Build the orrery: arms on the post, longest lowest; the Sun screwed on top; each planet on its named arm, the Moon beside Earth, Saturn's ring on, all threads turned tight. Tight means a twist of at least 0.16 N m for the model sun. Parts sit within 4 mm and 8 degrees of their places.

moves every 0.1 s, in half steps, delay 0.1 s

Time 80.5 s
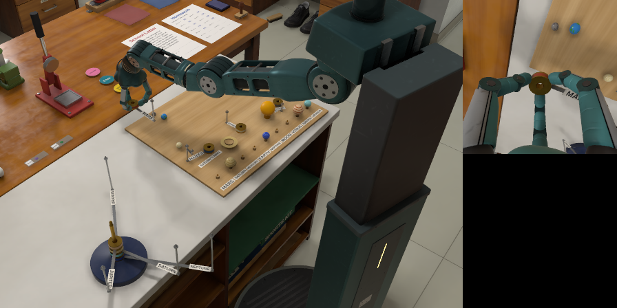C543 R421761587494600504563507423031t500477651i521512651m480512651e491701535

R501470499e499454501
R501484499e497470503
hold
R500500500
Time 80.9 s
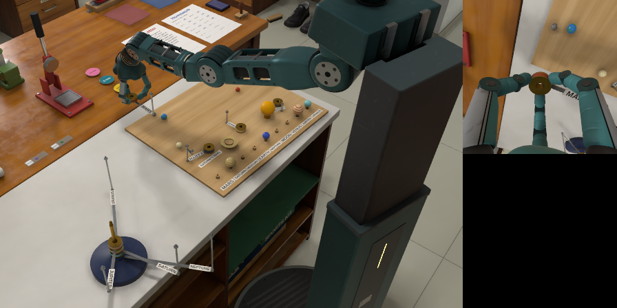C543 R421756586494600504563507423031t500477651i521512651m480512651e491692535

hold
hold
R499480493
R498460480500498500500
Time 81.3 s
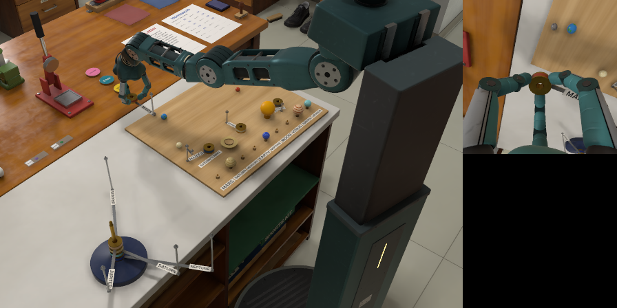C543 R421756586494600504563507423031t500477651i521512651m480512651e491693535

R497450450500492500500
R497452422500488500500
R498458402499486499500
R498466394499484499500
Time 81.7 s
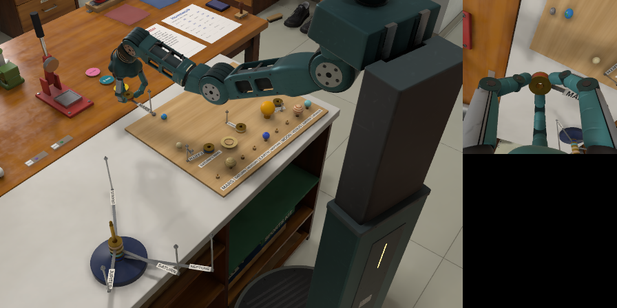C543 R420746574493600504568508427031t500477651i521512651m480512651e492702529

R501476391499484499500
R502482390499484499500
R504484391499482499500
R504488388499482499500
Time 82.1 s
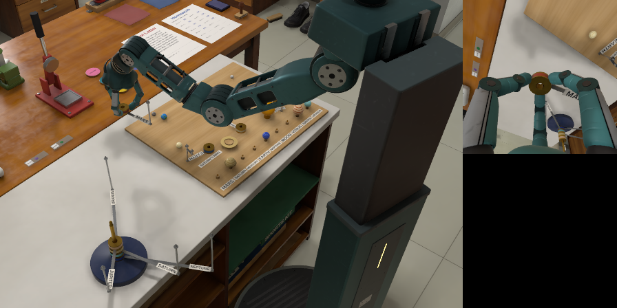C543 R420741551493600503576507436031t500477651i521512651m480512651e494711518

R507490388500482500500
R507492388500480500500
R507494391499480499500
R507496391499480499500
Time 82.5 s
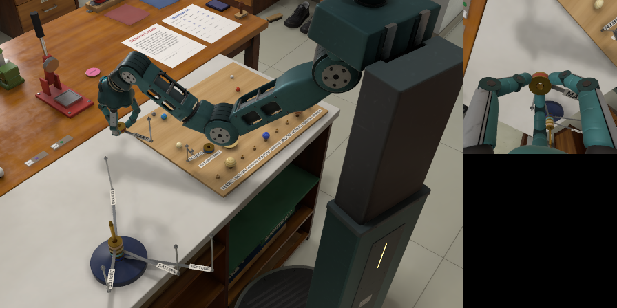C543 R421739527493600502585507447031t500477651i521512651m480512651e495717506

R508498390499480499500
R508500390499478499500
R508500390500478500500
R509502391500478500500
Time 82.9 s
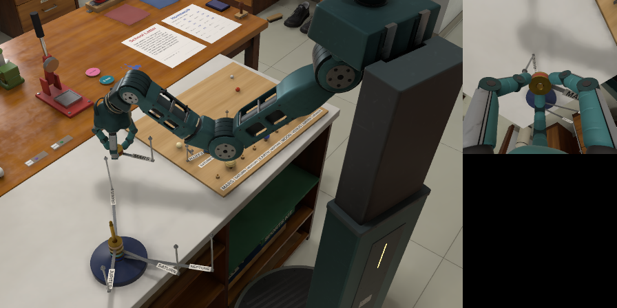C543 R423739503493600501592507461031t500477651i521512651m480512651e497721495

R508502390499478499500
R507502391497478500500
R505504393499480501500
R506506397500480500500
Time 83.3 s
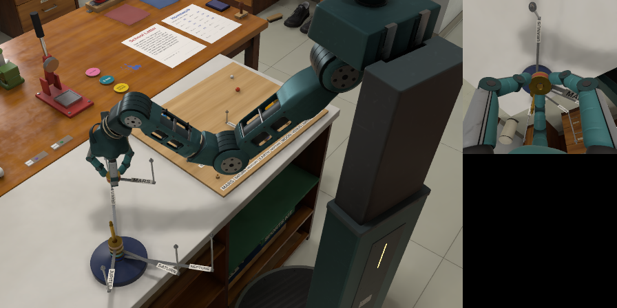C543 R425740479493600500597507477031t500477651i521512651m480512651e499722484

R506504405499482499500
R505504418499484499500
R503504434499486501500
R503504448499488501500
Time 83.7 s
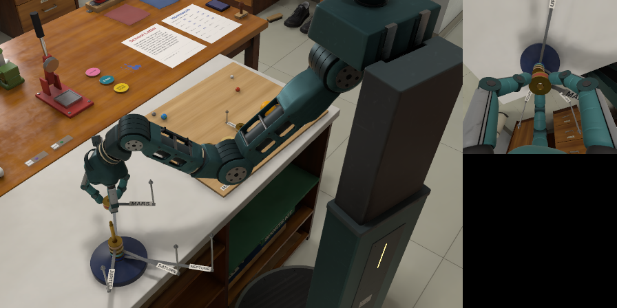C543 R426741459493600499599506490031t500477651i521512651m480512651e500721475

R502502462500492500500
R501500475500496500500
R502500487
hold
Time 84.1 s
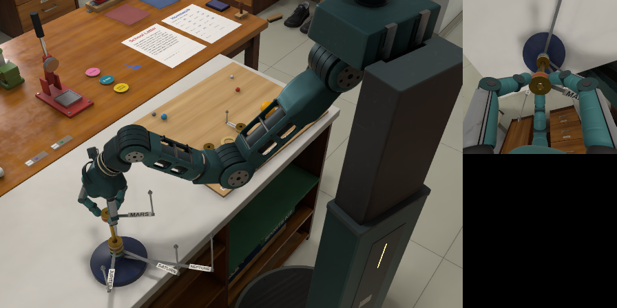C543 R426742452493600499600507495031t500477651i521512651m480512651e500720471

hold
hold
hold
R501508501
R501520501
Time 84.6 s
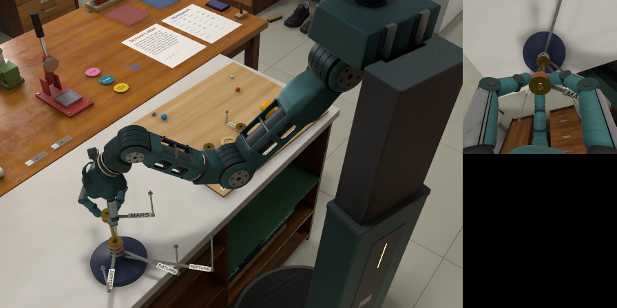C543 R426742452493600498600507494031t500477651i521512651m480512651e500720471

R501538501
R500550503
R501558501
R500562500
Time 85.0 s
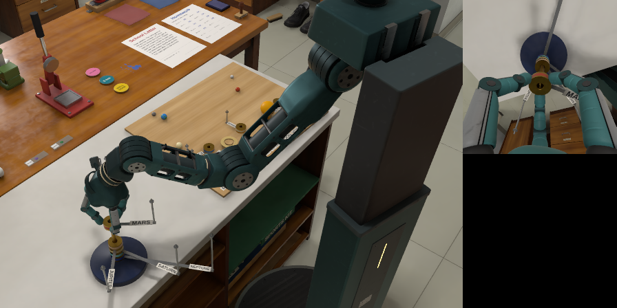C543 R426751452493600498600507494030t500477651i521512651m480512651e503723472

R499558501
R499546501
R501532501
R501522501
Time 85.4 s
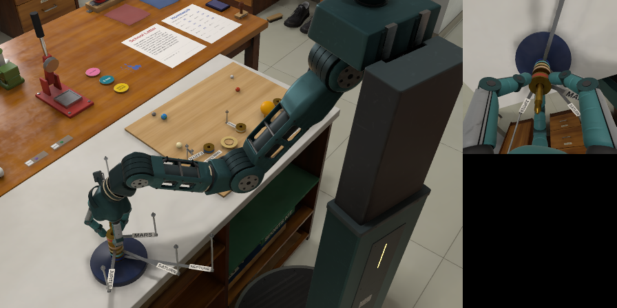C543 R426762452493600498600507494030t500477651i521512651m480512651e506726473

R500512500
hold
hold
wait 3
R499498501
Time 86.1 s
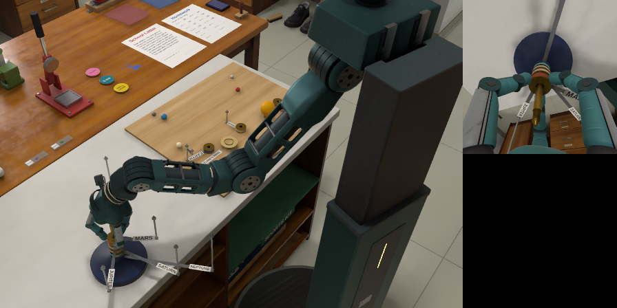C543 R426765452493600498600507494030t500477651i521512651m480512651e507727474

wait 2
Rt500509496i487493494m513492494
Rt500503499i496497498m504497498
Rt500499500i501500500m499500500
Rt500499500
Rt500498500i501501500m499501500
Rt500498500i502501500m499501500
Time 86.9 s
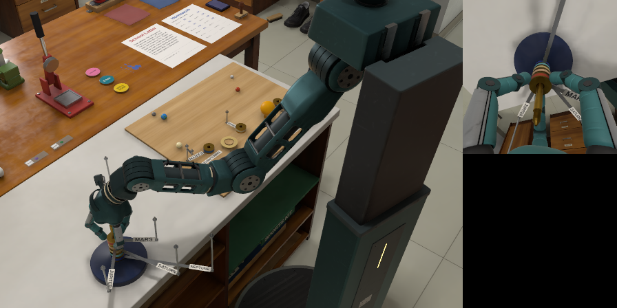C543 R426764452493600498600507494034t500475651i522513651m478513652e507727474

Rt500496500i503502500m497502500
Rm497502499
Rt500497500m498501500
Rt500498500i502501500m498501500
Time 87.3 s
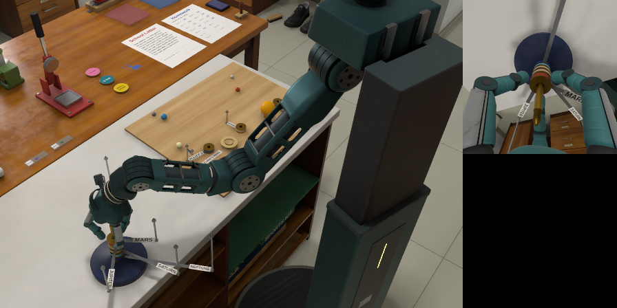C543 R426764452493600498600507494041t500471651i525514651m475514651e507727474

Rt500498501i502501501m498501501
Rt500498501i502501501m498501501
hold
Rt500499500
hold
R500496500t500499500i501501500m499501500
R501480501
R500456500
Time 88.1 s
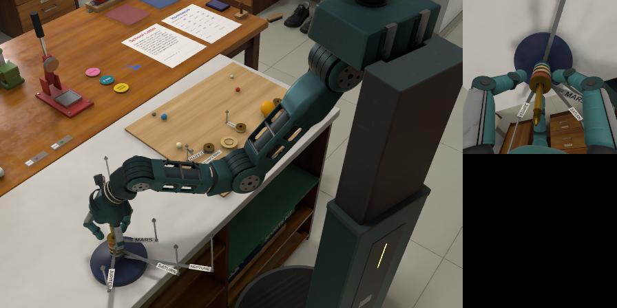C543 R426764452493600498600507494047t500468652i527516652m473516652e507727474

R500430500
R500410503
R500404520500508500500
R499412542499516499500
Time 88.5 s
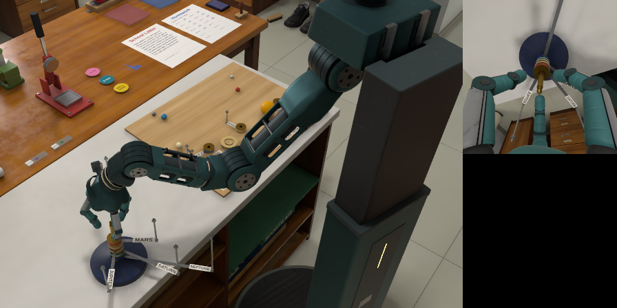C543 R426750452493600498600507494049t500468652i528516652m472516652e503724472

R501438565499526499500
R502462584499534499500
R507480591500538497500
R508490589500538497500
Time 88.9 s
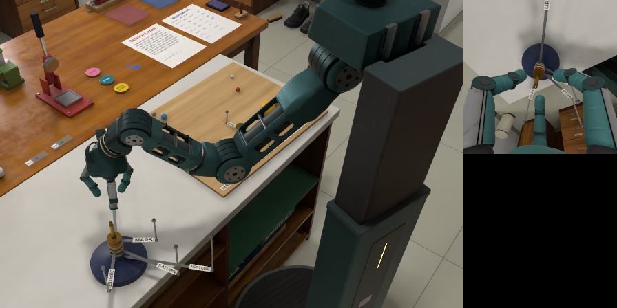C543 R426736465493600498597507476049t500468652i528516652m472516652e498720476

R511498587500538500500
R517502587500538500500
R521504585499536499500
R522506584499536499500
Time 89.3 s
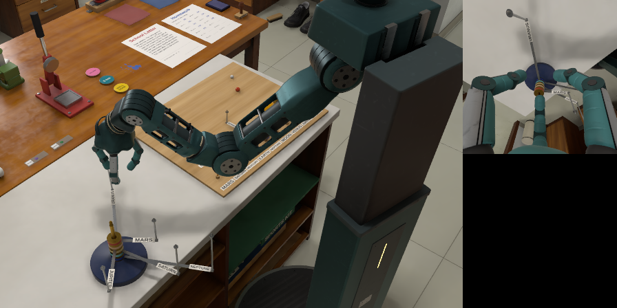C543 R429735484493600500586506450049t500468652i528516652m472516652e498721483

R524508580500538500500
R527510580501538499500
R529512577500538497500
R534514576499538499500
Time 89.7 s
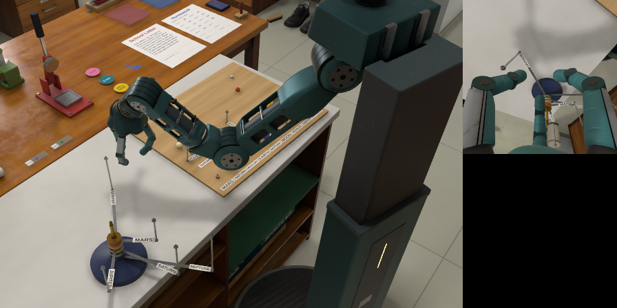C543 R434737502493600501569505428049t500468652i528516652m472516652e500724490

R535516574500536500500
R537516573500536500500
R539518570500538500500
R542520567500538500500
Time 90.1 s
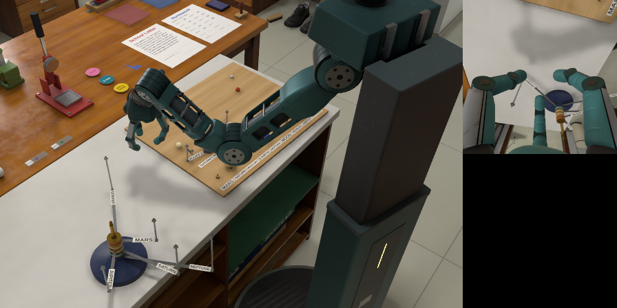C543 R442740518494600501546504411049t500468652i528516652m472516652e503726497

R545520565500538500500
R547522563500536500500
R548524559499536499500
R550524558500538500500
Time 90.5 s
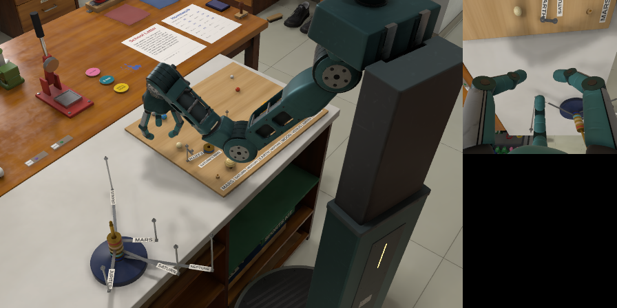C543 R451745533494600502520503402049t500468652i528516652m472516652e508729503

R550526555499538501500
R553528552499538501500
R554530551500538500500
R556534546500536500500
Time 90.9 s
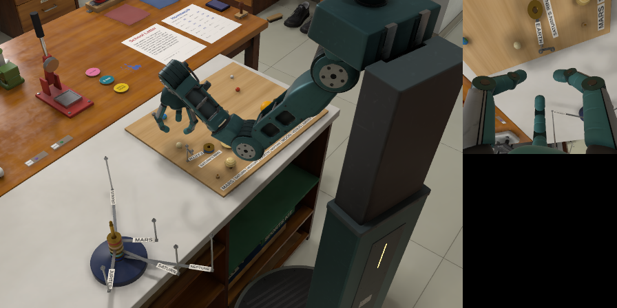C543 R462750545494600502491502400049t500468652i528516652m472516652e514733508

R556536544500536500500
R556538541500536500500
R550540535500532500500
R543540528500528500500
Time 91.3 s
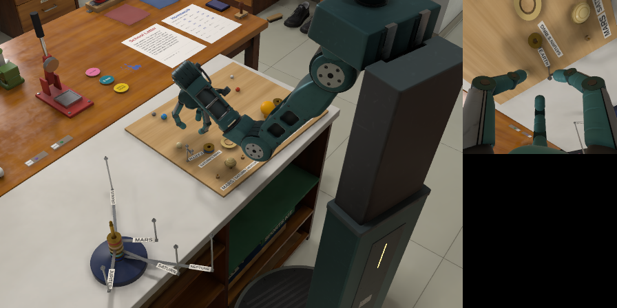C543 R474758554494600504464501407049t500468652i528516652m472516652e521736511

R535540522500522500500
R527538513500516500500
R515532507500510500500
R507522504
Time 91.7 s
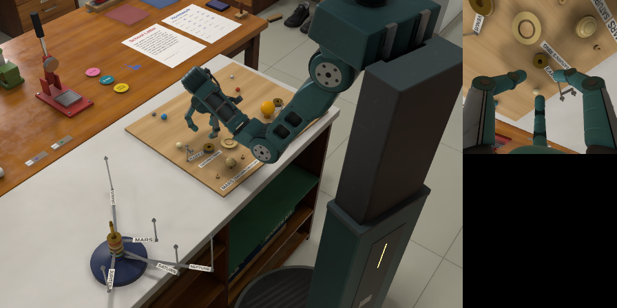C543 R482767559494600504449501414049t500468652i528516652m472516652e527738511

R503512503
hold
hold
hold
